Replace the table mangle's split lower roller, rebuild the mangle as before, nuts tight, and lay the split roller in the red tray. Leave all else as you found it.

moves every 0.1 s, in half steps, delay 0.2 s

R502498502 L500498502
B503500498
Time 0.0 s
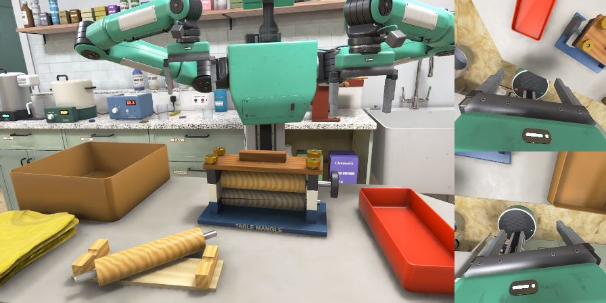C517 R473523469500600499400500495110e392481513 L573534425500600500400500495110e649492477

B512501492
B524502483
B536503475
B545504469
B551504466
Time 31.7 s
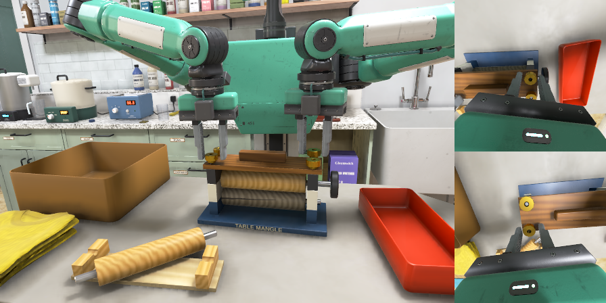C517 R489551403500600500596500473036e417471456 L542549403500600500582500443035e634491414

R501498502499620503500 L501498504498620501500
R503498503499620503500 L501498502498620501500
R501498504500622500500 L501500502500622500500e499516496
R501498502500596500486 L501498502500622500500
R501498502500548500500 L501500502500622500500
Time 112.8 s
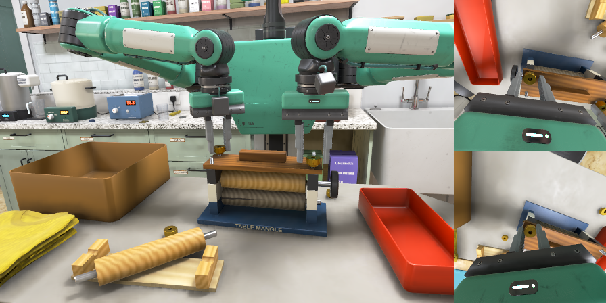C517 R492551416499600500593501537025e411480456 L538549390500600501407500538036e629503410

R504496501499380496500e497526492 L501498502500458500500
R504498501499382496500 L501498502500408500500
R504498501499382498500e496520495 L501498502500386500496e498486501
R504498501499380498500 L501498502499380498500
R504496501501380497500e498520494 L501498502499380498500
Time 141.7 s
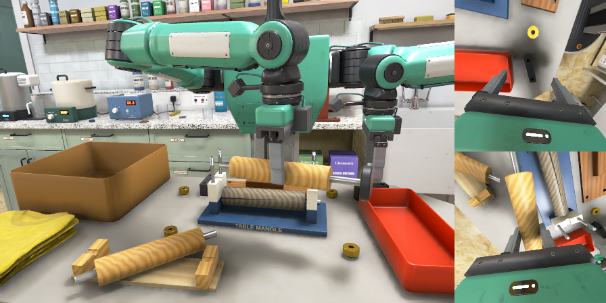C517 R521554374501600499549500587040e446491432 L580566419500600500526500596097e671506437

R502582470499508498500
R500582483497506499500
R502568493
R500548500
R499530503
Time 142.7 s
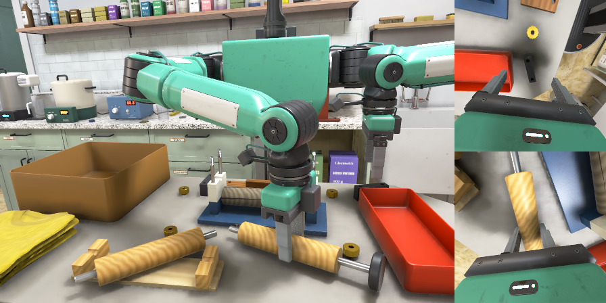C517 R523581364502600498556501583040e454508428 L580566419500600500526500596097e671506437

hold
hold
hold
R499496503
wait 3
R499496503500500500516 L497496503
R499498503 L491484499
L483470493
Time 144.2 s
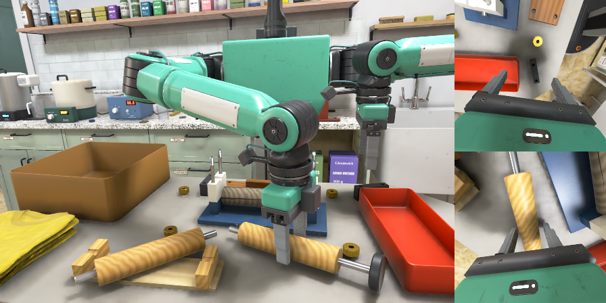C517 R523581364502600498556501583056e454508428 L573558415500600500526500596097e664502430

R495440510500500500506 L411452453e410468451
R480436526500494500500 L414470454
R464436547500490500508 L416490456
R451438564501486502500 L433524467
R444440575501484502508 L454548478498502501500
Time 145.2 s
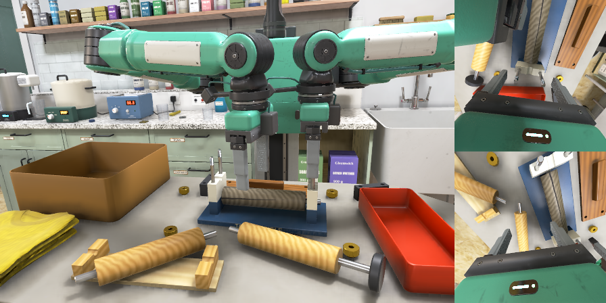C517 R507554386501600498543501590086e430491439 L540555396500600500527500596097e632498412

R440488583501482502503
R451520566503486501500
R467544544503490501500 L501498502
R483552523
R495542510
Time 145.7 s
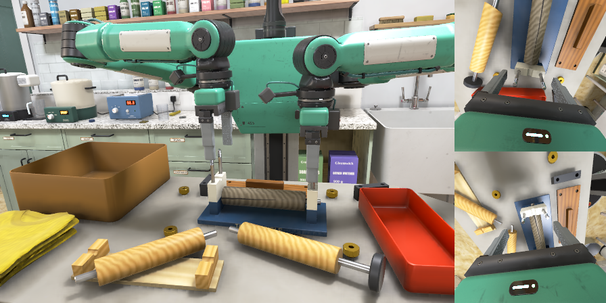C517 R492549406501600499528501596098e411488453 L540556397500600500527500596097e632499412

R499524504
hold
hold
hold
hold
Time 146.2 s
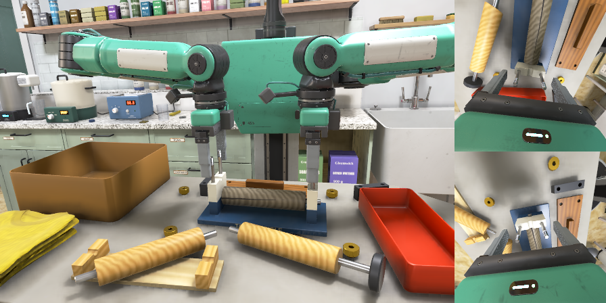C517 R490558409500600500526500597098e409493454 L540556396500600500527500596097e632499412

hold
hold
R503498501 L503498501
R504498501
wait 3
R501508504500498500497 L501508502
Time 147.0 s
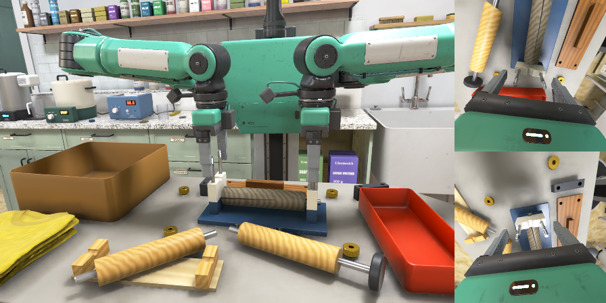C517 R490558409500600500526500597098e409493453 L540556396500600500527500596097e632499412

R503518503 L501518502500500500497
R503532503 L501532502
R503538501 L501538502
R503534503e506514492 L501536502
R501524502498500501488e506508494 L501526502500498500489
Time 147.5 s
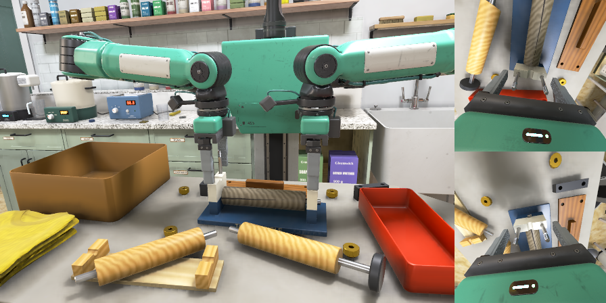C517 R491564409500600500525500597095e409496452 L540562396500600500527500596094e632502411

R501514502e501506497 L501514502
R501508502 L501508504500500500500
R501502502
hold
R501498502500500500480 L501498502500500500480
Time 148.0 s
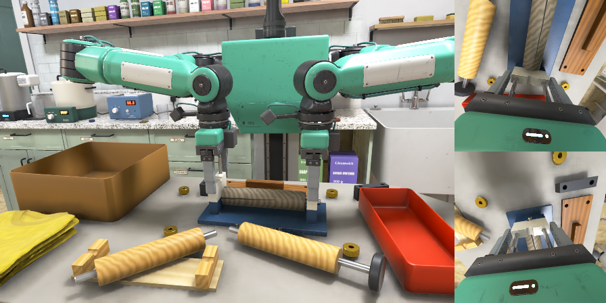C517 R491568409500600500525500597083e410497452 L540567396500600500527500596083e632504411

hold
hold
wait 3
R501482502 L501482502
R501466502 L501464502
R499446503 L501446502
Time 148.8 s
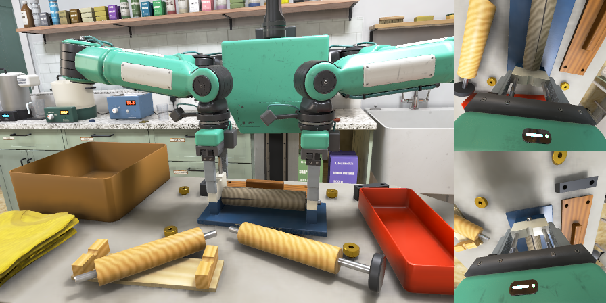C517 R491568409500600500525500597075e410497452 L540567396500600500527500596075e632504411

R501434502 L501436502
R501428504 L499428503
R501430504 L501430502e495464504
R499430503 L501430502e496460506
R499432503 L502432499e496466506
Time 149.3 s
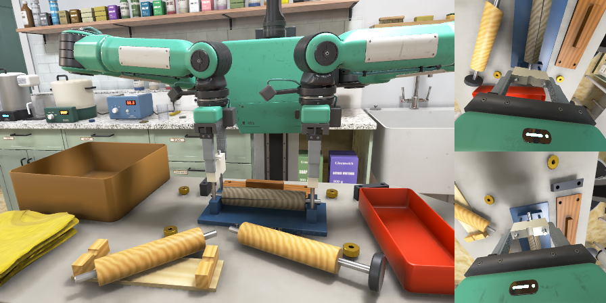C517 R491555409500600500525501597075e409491453 L540553396500600500527500596075e632498412

R492446503 L508446493
R481466507e490486514 L520466484
R463500509e475500524 L536500470
R449530512 L549530459
R438558511 L556558455
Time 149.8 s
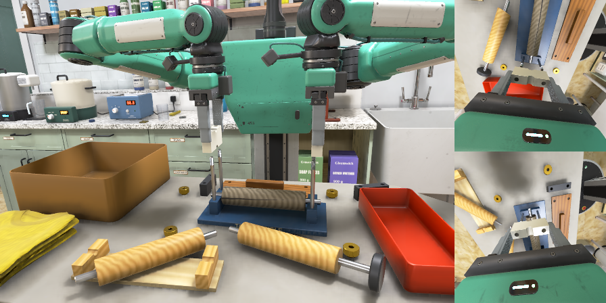C517 R489540410500600500526500597075e408485456 L542539394500600500527500596075e633490414

R438574511 L554572455
R446584511 L543584466
R459586510500502500500 L530588477
R473588508e484538510 L519590487
R482586504 L512588492498498501500
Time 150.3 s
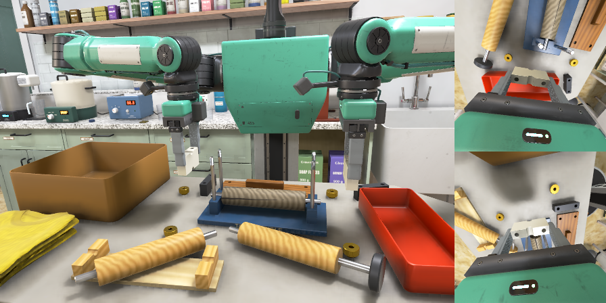C517 R474556412500600500525500597075e398494465 L555554383500600501527499596075e642500416

R492572503 L508574497
R499554503 L504556501
R501534502 L501536502
R501522502 L499522503
R501510502 L499510504
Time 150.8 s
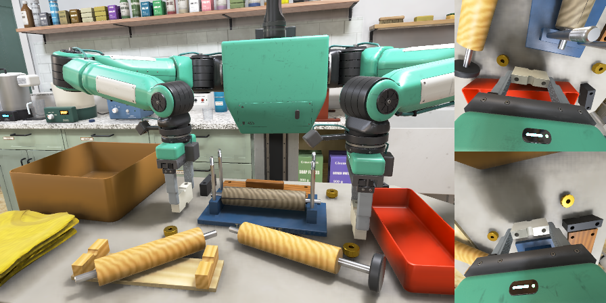C517 R470577413500600500526500597075e395504466 L558576380500600500526500597075e644511416

L501504504
hold
hold
R500498500 L500498500
hold
hold
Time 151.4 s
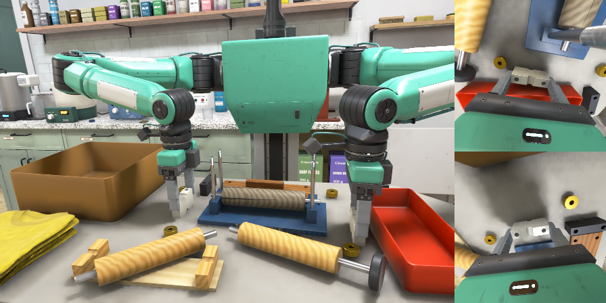C517 R470579413500600500526500597075e396504466 L558578381500600500526500597075e643511416

hold
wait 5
R501498502500500500517 L501498502500500500517
hold
hold
hold
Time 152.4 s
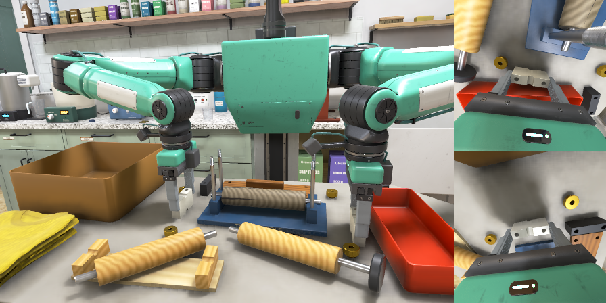C517 R470579413500600500526500597087e396504466 L558578381500600500526500597081e643511416

hold
R501498504
R501492504 L501492502
R499478503 L501478502
R499466498500498500500 L501454502
R499462492500494500500 L499430504
R499462475500488500494 L494412506500500500497
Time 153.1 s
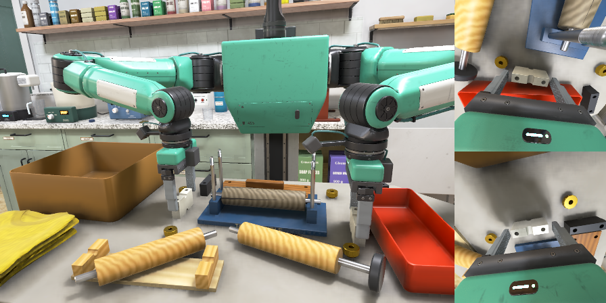C517 R470577413500600500526500597092e395504466 L558576381500600500526500597092e644510416

R497466450500478500500 L484402510
R495472427500468500490 L468404518500500500496
R493478413500462500500 L450418526
R492480405499458498495e540496456 L431438537500502500494
R493484403499456498500e546496452 L417462547e431470478
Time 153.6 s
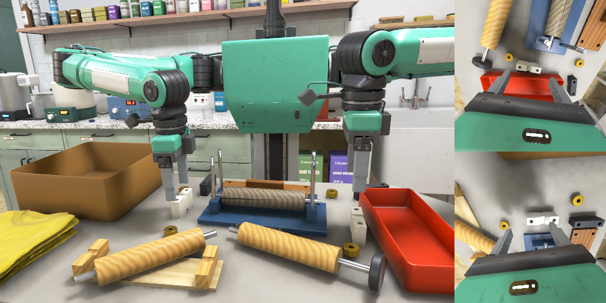C517 R469568400500600500507500600080e400501460 L553552383500600500526500597085e639499415

R493486403497456499494 L410486551500500500494
R493490403497456499500 L409504549500500500500
R492496407498460501496 L411520549500500500494
R495502419498464501500 L415532547
R495508438498472501500 L424548544
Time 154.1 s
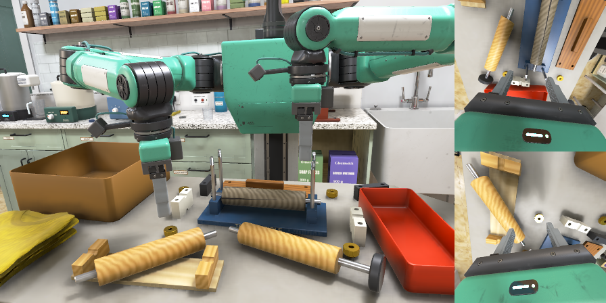C517 R466564376500600500471500596069e410501450 L533546394500600500526500596073e624494410

R497514463498482501500 L444560533
R500514483498492501500 L465558521
R501506496 L485546512501502502500
L496530506500502500497
L501512502500500500500
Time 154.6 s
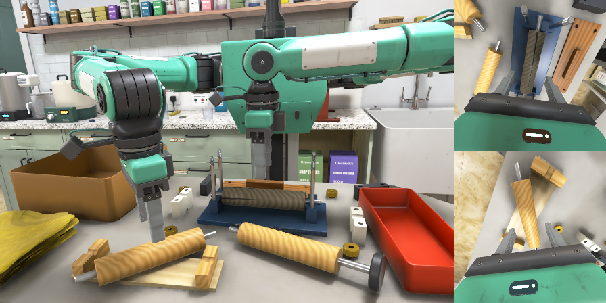C517 R465567362500600500451500587065e419504443 L515559403500600500526500596067e608500406

hold
hold
hold
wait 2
R500510500500498500497 L505510502500500500497
R499524498500498500495 L507522502
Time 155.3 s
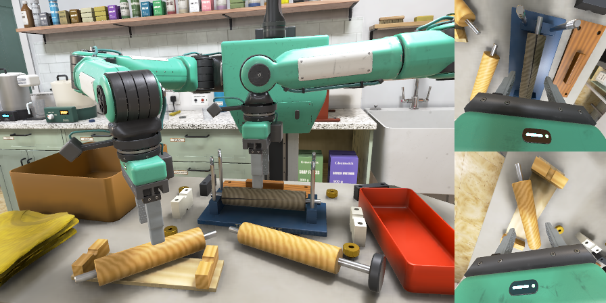C517 R465567362500600500451500587065e419504443 L514563403500600500527500596064e607502406

R499542498 L506538500
R500548500 L506546500
R499544503 L504544501
R501530502500500500488 L503530501498500501488
R501516502 L501518502
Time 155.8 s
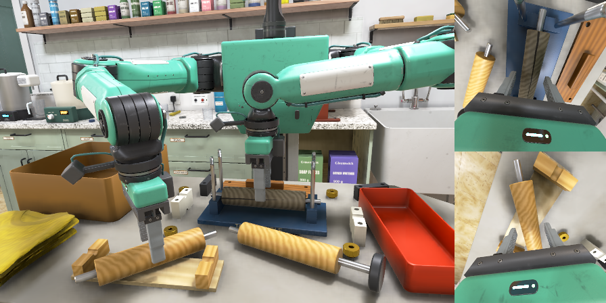C517 R464577361500600500450500587060e420508442 L515571403500600500527499596061e608506406

R501508502 L501508504
hold
hold
R503496501498500501480 L501498502500500500480
hold
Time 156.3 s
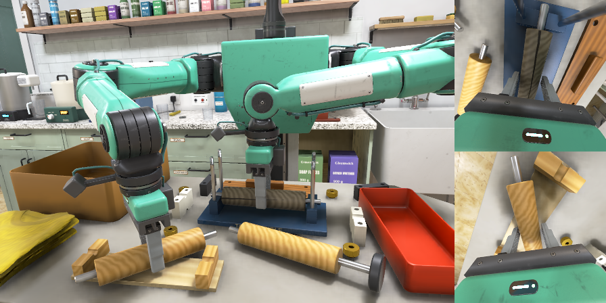C517 R464580361500600500450500587048e420511442 L515575403500600500527500596049e608509406

L501498502
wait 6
R501496504
hold
hold
hold
L501484502
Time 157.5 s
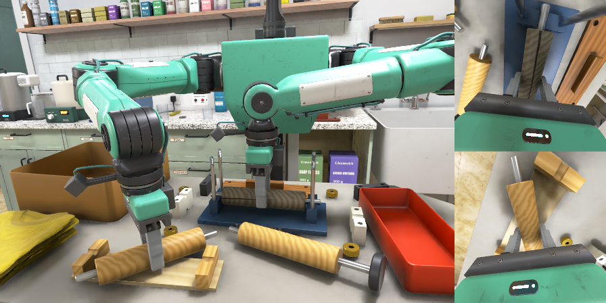C517 R464580361500600500450500587040e420511442 L515575403500600500527500596040e608509405

L501466502
L503442501
L503422503
L501412502
R501492502 L501410502
R503480501 L501414502
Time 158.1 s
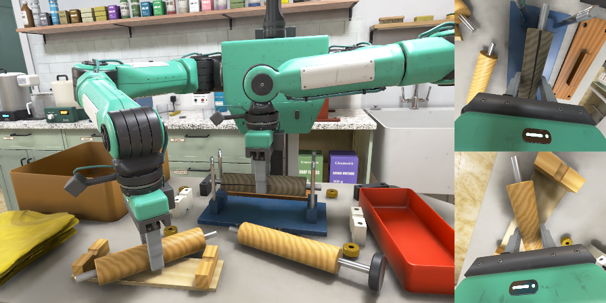C517 R464580361500600500450500587040e420511442 L516565403500600500527500596040e608503406

R506462504 L503422501
R516440515500506500500e501468502 L512438498500508500500
R529420528500512500500e499456503 L526450491500516500500e522478507
R549414542500520500500 L553468481500532500500e545492507
R566424553502526499500 L572480470501546502500e560506508
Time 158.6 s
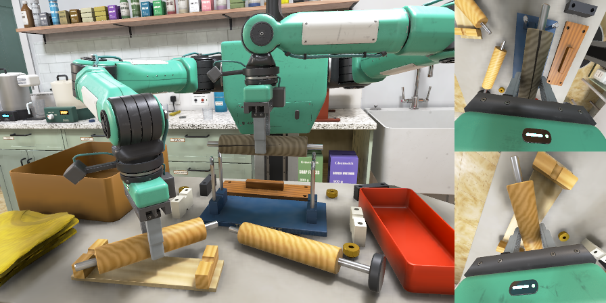C517 R465574362500600500452500588040e419507443 L516544402500600500529500596040e609493407

R575436560503532501500 L587494463501556502500e574516512
R580446565501534502500 L593500458500560500500
R581450567501534502500 L598506459500562500500
R579452567500534500500 L596508459500562500500
R580452569502536499500 L596508459500564500500
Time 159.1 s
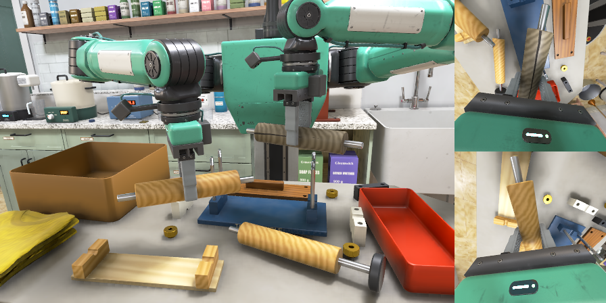C517 R482556375500600499475500597040e419496444 L535540394500600500566500576040e626494411

R582456570502536499500 L595508458498564501500
R582460569501534502500 L592512459498562501500
R579468567501534502500 L590522461499560498500
R570484558500530500500e536476487 L583536464499556498500
R553504547499524498500e529488487 L571554468500550500500
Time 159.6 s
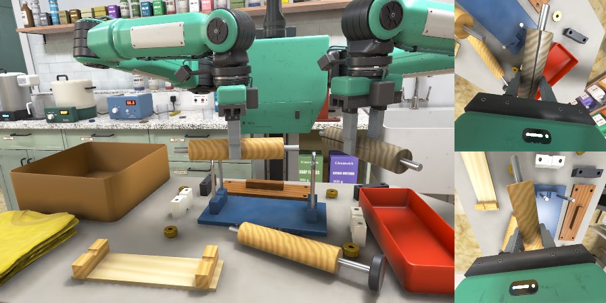C517 R504545393499600500507500600040e425487443 L560544382499600500596501528040e646500418

R532520529500516500500e517502490 L553566477500536500500
R513528512e509514490 L533570486500524500500
R499520504e502514495 L513556495498512501500
Re499506498 L503538501
R498496505499500498500 L499516504
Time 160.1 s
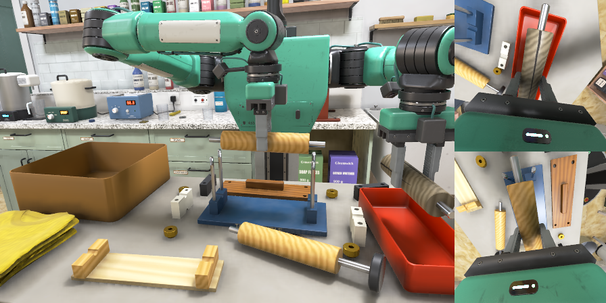C517 R516547403499600500525501597040e431484440 L577559375500600501599500489040e656509423

hold
hold
R498498501
hold
hold
